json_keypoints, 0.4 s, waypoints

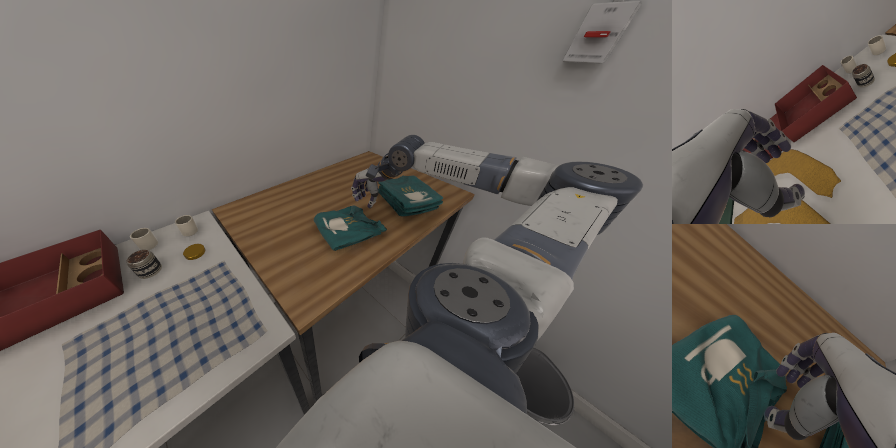R 406 -605 114, 3 0 -100, 98 -20 3, 37, tips 15 21 124, 21 73 125, 4 73 125, -13 73 122, -28 75 109. L 485 265 267, 25 -6 -97, -94 22 -26, 41, tips 15 -18 124, 21 -75 126, 4 -75 125, -12 -75 121, -28 -77 109. Base. Head -52 40. Camera 102 -67 527, 47 -60 -64, -79 -62 0
{"right": {"points": [401.9, -604.7, 234.0, 377.6, -599.4, 113.2, 433.8, -611.1, 115.0], "thumb": [14.9, 20.9, 124.4], "index": [21.1, 73.2, 125.2], "middle": [4.0, 73.4, 124.9], "ring": [-12.6, 73.5, 121.8], "little": [-27.8, 75.4, 109.3]}, "left": {"points": [454.6, 271.4, 382.8, 455.9, 271.6, 259.0, 513.5, 257.9, 274.8], "thumb": [15.3, -18.5, 124.5], "index": [20.8, -74.8, 125.5], "middle": [4.0, -75.0, 125.2], "ring": [-12.5, -75.3, 121.4], "little": [-27.9, -77.3, 109.5]}, "base": [0.0, 0.0, 0.000], "head": [-0.908, 0.698]}

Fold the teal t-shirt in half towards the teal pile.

{"right": {"points": [438.0, -602.2, 189.0, 413.5, -597.2, 68.2, 469.8, -607.9, 70.0], "thumb": [15.1, 20.9, 124.4], "index": [21.1, 73.3, 125.2], "middle": [4.0, 73.5, 124.9], "ring": [-12.6, 73.5, 121.7], "little": [-27.7, 75.2, 109.3]}, "left": {"points": [454.5, 271.0, 383.4, 456.0, 271.1, 259.5, 513.3, 257.4, 275.2], "thumb": [15.5, -18.1, 124.5], "little": [-27.8, -77.5, 109.4]}, "base": [0.0, 0.0, -0.001]}
